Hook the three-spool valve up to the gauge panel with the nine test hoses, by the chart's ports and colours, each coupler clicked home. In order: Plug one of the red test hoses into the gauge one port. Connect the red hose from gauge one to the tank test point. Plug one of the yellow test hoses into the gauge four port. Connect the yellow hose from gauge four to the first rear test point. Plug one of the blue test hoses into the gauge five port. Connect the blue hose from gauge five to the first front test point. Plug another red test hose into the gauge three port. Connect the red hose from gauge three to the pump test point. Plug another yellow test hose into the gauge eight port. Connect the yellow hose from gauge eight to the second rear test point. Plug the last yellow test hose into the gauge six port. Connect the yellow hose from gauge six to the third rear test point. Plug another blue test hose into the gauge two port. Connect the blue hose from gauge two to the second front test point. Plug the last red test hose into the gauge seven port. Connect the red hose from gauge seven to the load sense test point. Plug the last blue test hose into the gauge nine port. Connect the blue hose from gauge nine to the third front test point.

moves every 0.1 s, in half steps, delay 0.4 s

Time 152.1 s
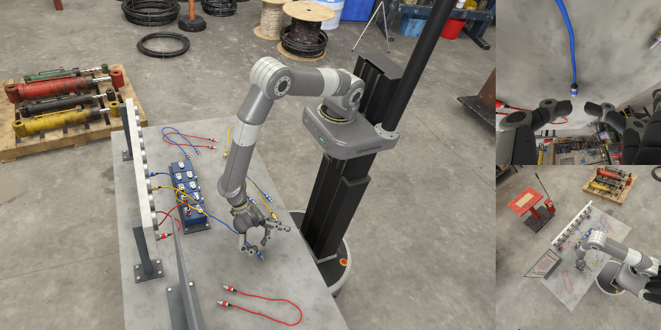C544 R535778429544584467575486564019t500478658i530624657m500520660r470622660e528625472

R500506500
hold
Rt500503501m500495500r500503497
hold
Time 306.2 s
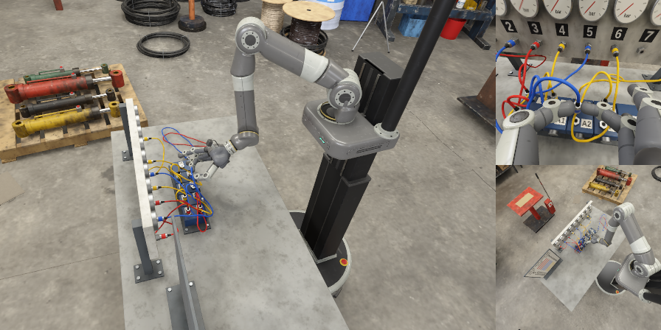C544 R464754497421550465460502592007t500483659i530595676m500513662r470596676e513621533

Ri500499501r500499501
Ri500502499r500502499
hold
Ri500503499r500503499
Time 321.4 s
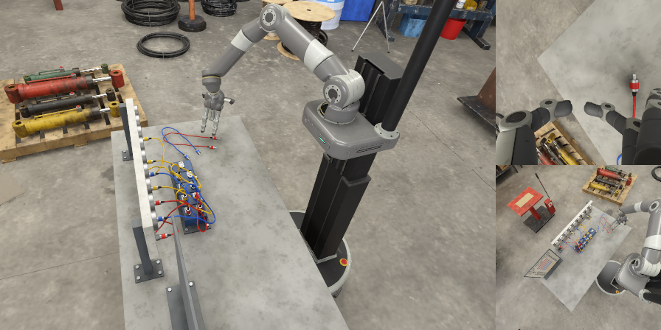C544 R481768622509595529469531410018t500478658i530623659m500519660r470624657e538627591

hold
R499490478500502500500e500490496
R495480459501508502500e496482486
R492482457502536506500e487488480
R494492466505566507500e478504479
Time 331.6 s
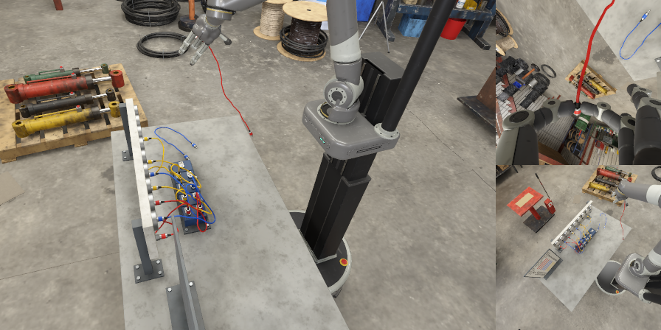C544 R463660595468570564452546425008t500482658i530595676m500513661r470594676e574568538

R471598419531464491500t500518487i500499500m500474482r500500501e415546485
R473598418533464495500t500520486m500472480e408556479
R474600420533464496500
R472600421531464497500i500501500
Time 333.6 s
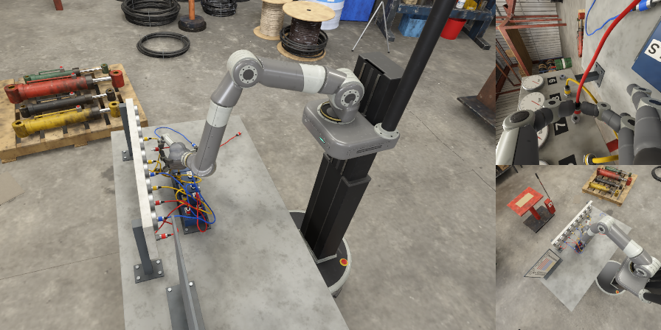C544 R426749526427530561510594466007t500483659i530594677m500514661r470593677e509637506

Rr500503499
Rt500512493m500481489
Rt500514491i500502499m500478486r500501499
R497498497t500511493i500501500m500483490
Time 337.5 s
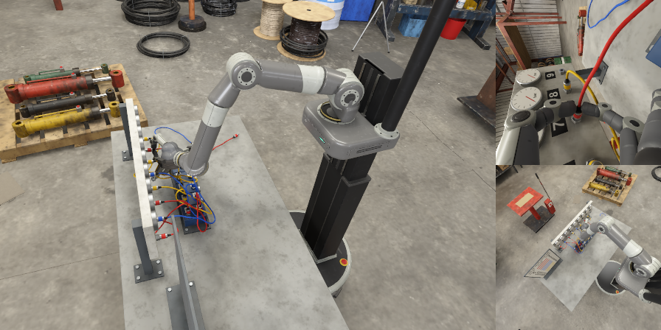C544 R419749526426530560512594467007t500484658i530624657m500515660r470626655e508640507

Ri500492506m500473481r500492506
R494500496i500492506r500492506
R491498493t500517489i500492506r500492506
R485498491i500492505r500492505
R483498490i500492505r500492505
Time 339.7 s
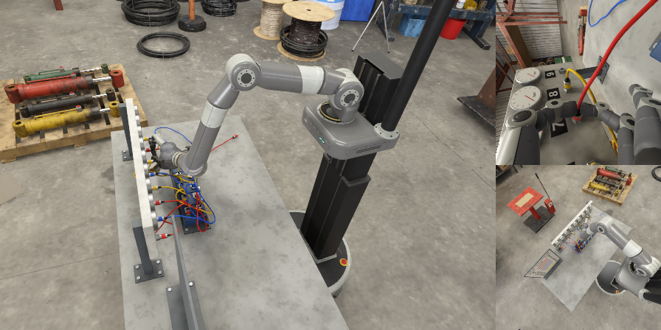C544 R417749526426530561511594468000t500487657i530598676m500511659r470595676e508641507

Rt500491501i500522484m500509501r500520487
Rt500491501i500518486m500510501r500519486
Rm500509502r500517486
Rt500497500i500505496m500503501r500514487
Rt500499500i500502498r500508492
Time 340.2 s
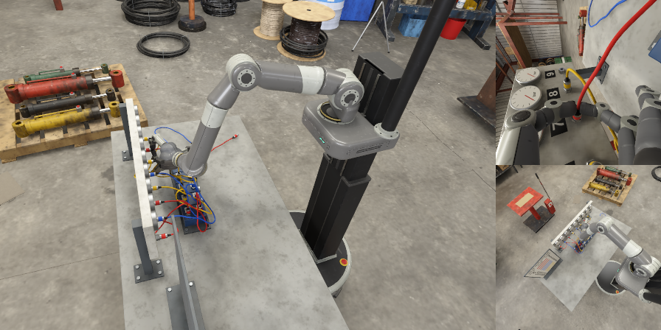C544 R418749525426530561511594468004t500485657i530609669m500512659r470610668e508641506

R509486500t500501500m500499500r500505495
R526460500
R545428498i500501500r500501499e520426502
R563404499r500499501e533402505
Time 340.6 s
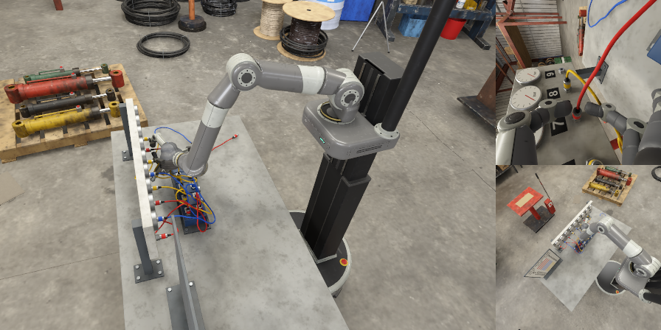C544 R418749525426530560512594468020t500478658i530624657m500520660r470628654e508640506

R571392504r500497503e544390507
R577392506500504500500r500496504e552388510
R580400520496514500500r500495504e556398519
R583416540488528498500r500496504e557408530
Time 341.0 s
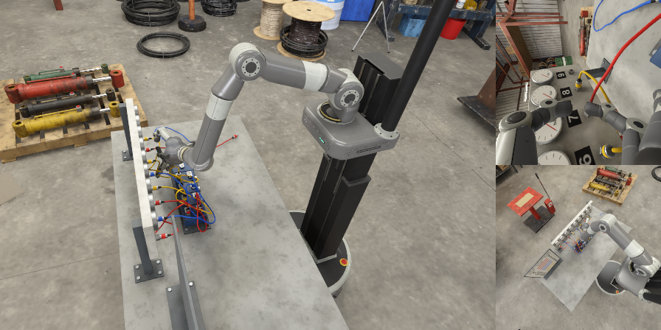C544 R425738525426530560511594468018t500478658i530626656m500520660r470631651e511631506

R581440561481542497500e547428543
R570466572472556497500
R562486578467564499500
R558494577465568504500
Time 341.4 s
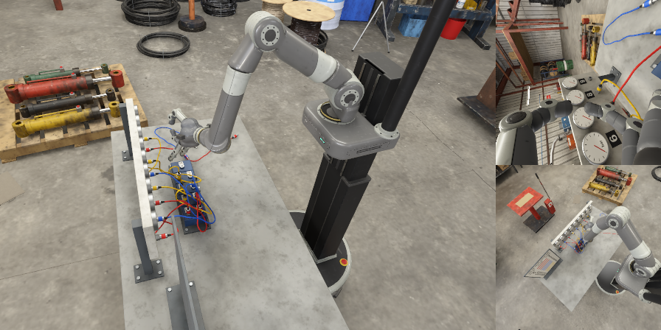C544 R443715528430532564510593464018t500479658i530625657m500520660r470626656e522606510

R558498577466570508500
R557500580466570513500e515488570
R557504580468568516500e517488575
R556508583469568520500e520490572
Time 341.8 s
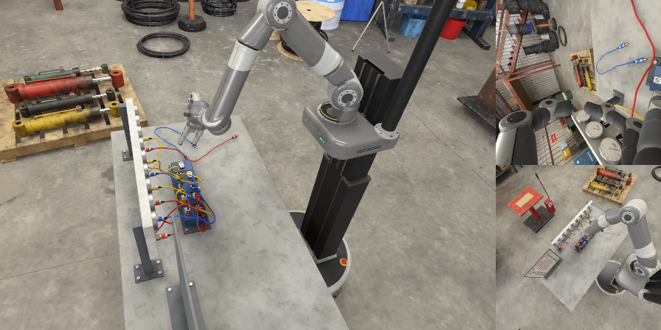C544 R459709543459548578491583445018t500479658i530625657m500520660r470625657e531594520

R557516580474568525500e521494569
R556526578477568527500
R552536575480568528500
R551546572485566531500
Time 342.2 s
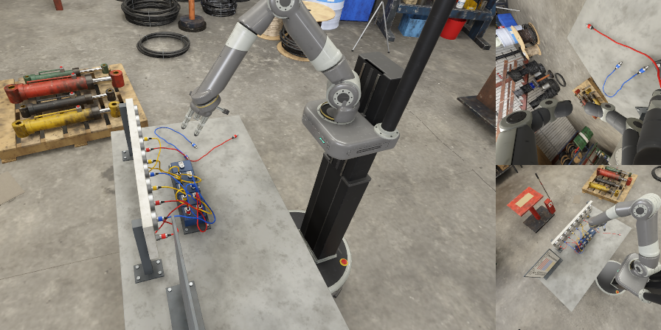C544 R472710560493565576453565440018t500479658i530625657m500520660r470625657e535590534

R548556564490566533500
R543566558493566534500e503524562
R538574551497564534500e498530560
R535580546503564536500e489536550
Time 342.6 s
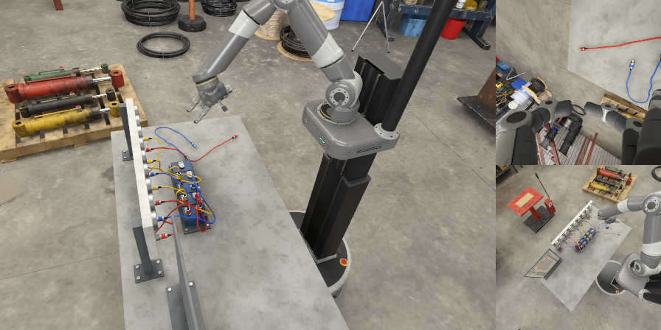C544 R484717577513577563416542466018t500479658i530625657m500520660r470625657e539590549

R533584540506564534500
R529588537510562533500
R527596536513556529500
R527604536512546523500e466572532
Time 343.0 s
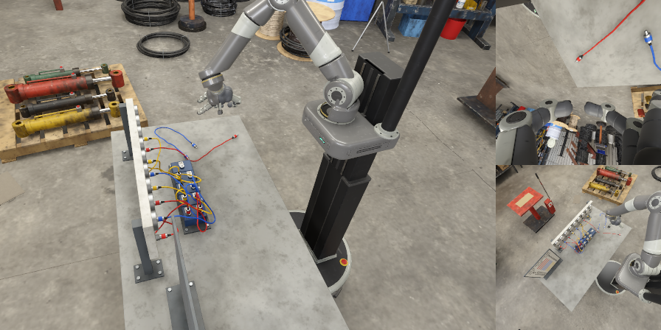C544 R494732589521583551402517513018t500479658i530625657m500520660r470625657e539595561

R524598529509532516500e470574531
R518584521506516508500e474564520
R509562511504506505500e479548511
R503540503
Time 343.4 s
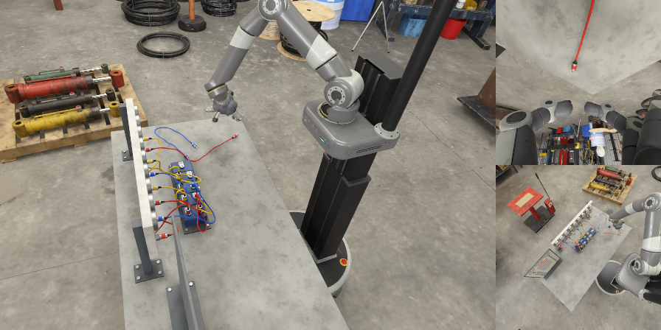C544 R500753597525584548417493555018t500479658i530625657m500520660r470625657e533606569

R500522500
R500510500
R500504500
hold
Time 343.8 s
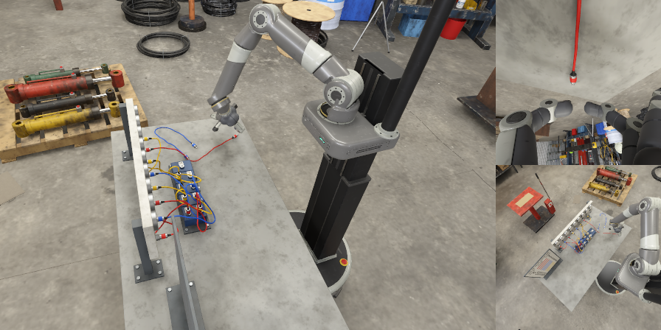C544 R504770601526584548425486565018t500479658i530625657m500520660r470625657e527621574

hold
hold
R499522498498498501500
R497544497
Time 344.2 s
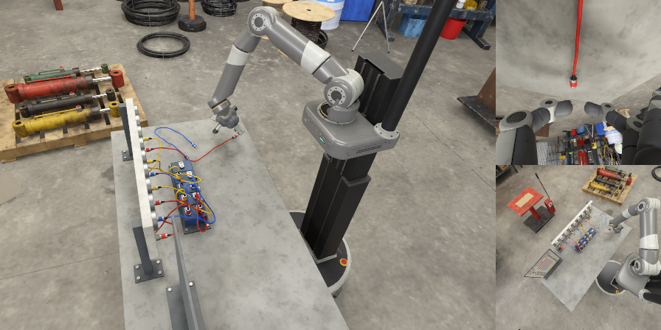C544 R504772602526584548425485565018t500479658i530625657m500520660r470625657e526624575

R497556497499498498500
R497556497
R500546496
R501532497
R500516500e501512506
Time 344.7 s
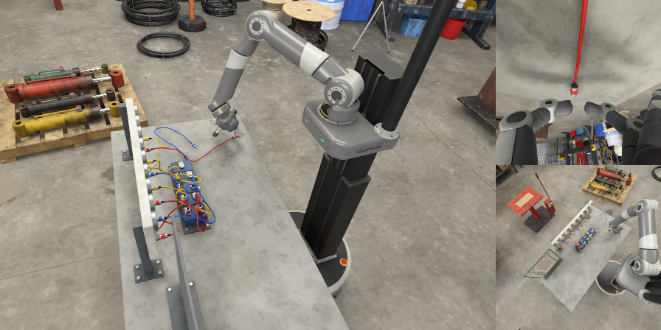C544 R503778601525584548425486564018t500479658i530625657m500520660r470625657e524628575

hold
Rt500504501m500495500
R498504501
Rm500495500
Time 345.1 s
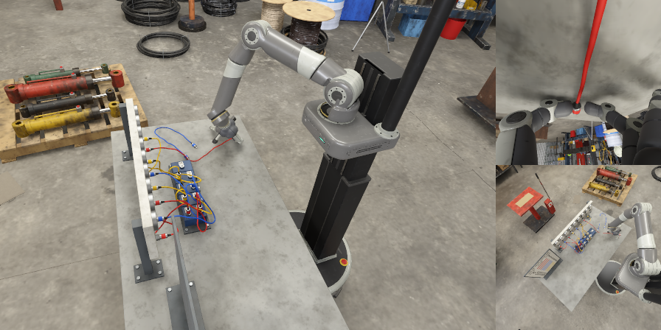C544 R503787601526584548424487564017t500479657i530625657m500520660r470625657e521637574

Rt500503501m500495500
Rm500495500
Rt500501499i500499501m500494497
Rt500508495i500496503m500484489r500496503
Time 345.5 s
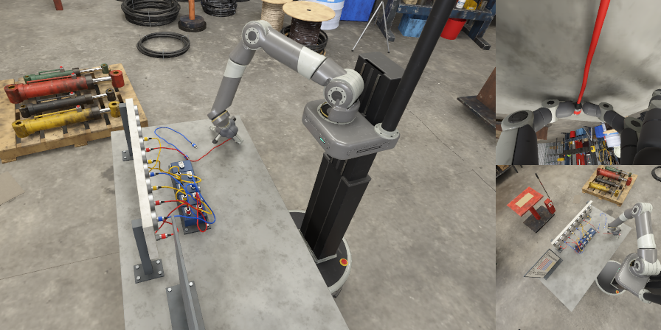C544 R503787601525584548424487564011t500482657i530625657m500516660r470625657e521637575

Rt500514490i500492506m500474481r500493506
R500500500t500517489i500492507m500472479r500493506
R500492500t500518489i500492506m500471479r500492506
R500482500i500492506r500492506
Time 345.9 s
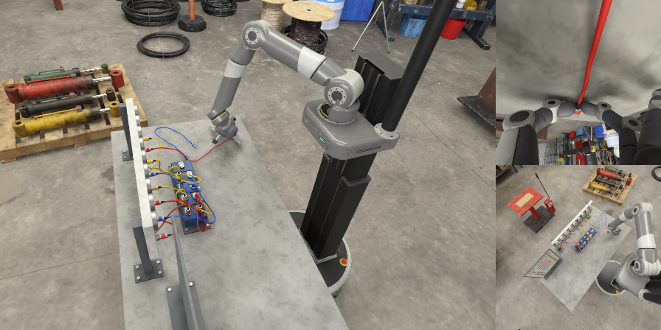C544 R503787601525584548424487564008t500483657i530625657m500514661r470625657e521637575

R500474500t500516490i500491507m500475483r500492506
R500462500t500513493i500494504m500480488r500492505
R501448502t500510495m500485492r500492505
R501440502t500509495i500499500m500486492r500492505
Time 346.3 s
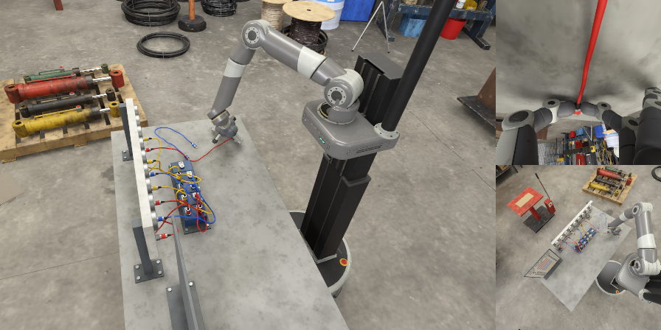C544 R503786601525584548424487564008t500482658i530615665m500514660r470616664e521636575

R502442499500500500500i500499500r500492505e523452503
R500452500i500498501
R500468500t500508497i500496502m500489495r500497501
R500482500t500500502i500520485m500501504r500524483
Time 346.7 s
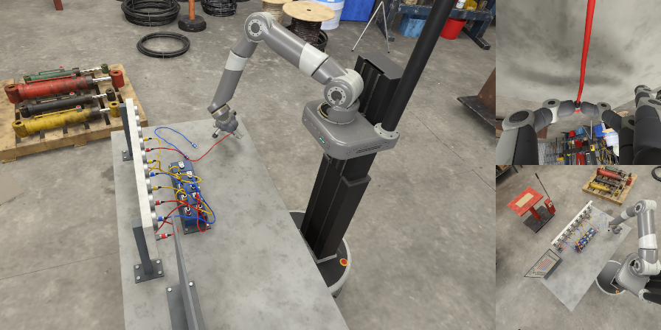C544 R503776601525584548424486563008t500482658i530606672m500513660r470606671e523629574

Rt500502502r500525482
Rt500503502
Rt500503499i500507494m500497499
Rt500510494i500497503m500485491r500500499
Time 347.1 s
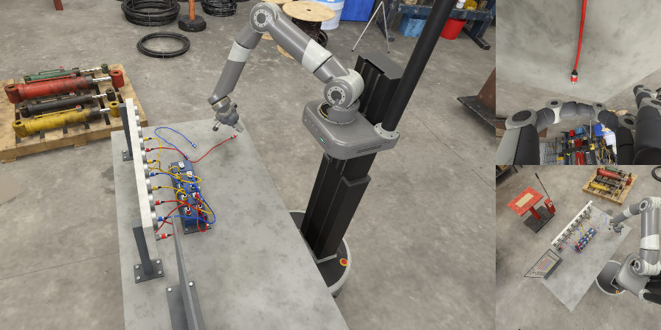C544 R503767601524584548424486563000t500487656i530603673m500505656r470600675e528620574

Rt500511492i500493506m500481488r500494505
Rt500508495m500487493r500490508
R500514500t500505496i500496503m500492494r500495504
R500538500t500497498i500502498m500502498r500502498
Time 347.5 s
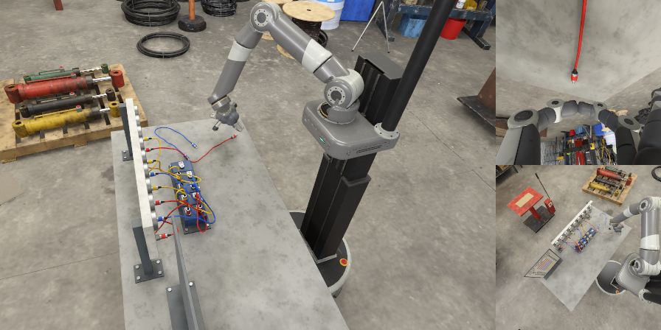C544 R503767601525584548424486563000t500488658i530624658m500507660r470621661e528619574

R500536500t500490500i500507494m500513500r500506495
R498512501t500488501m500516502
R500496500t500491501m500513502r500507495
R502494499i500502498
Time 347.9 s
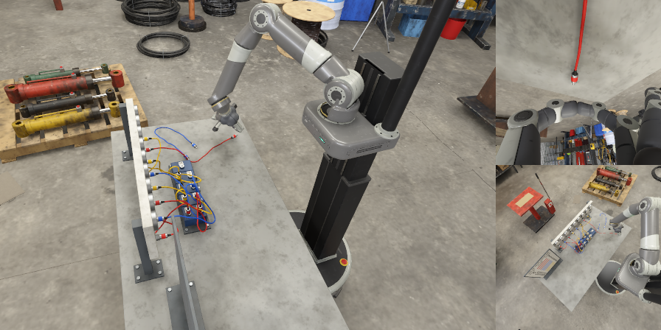C544 R503769601525584548424486564000t500488657i530617663m500506659r470612667e527620574

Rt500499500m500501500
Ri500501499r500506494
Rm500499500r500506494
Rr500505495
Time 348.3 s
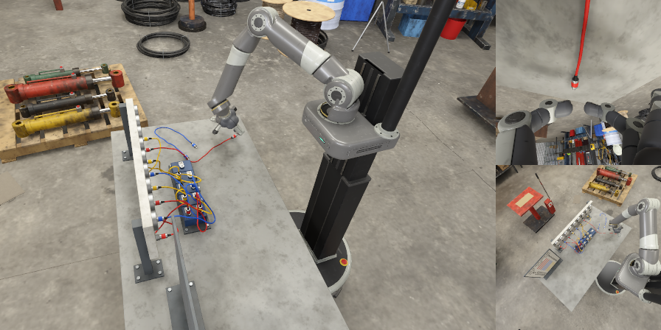C544 R503772601525584548424486564019t500478658i530624658m500520660r470616665e526624574

hold
R497512499500502500500t500501500m500499500
R496534500500504500500
R494550501500506500500
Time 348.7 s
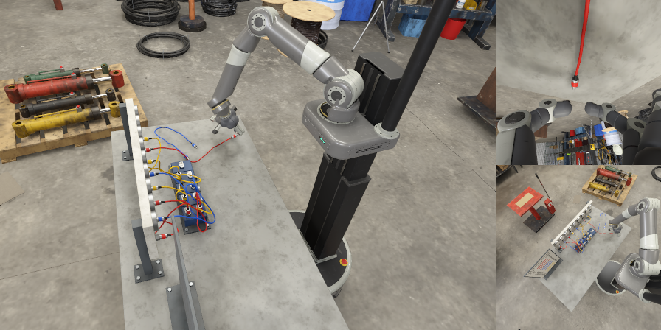C544 R503772601525584548424486563020t500477657i530625657m500520660r470622658e526624574

R494556501500506500500e483554507
R497550499e488548507
R500538500501502502500
R500524500501500502500
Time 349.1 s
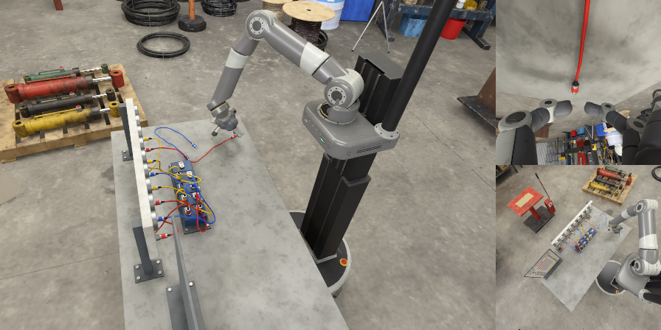C544 R502777601526584547425486565019t500478657i530625657m500520660r470624657e524627574

hold
Rt500503501m500495500
hold
Rt500503501
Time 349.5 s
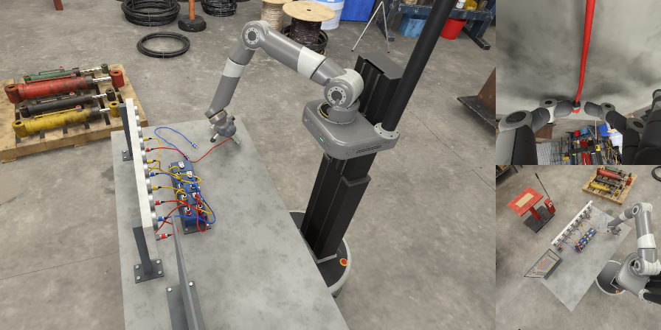C544 R502787601527584547427486567018t500478657i530625657m500520660r470624657e521637575

Rt500503501m500495500
Rt500503501m500495500
Rt500498501m500500501
Rt500505497i500496503m500489493r500498502
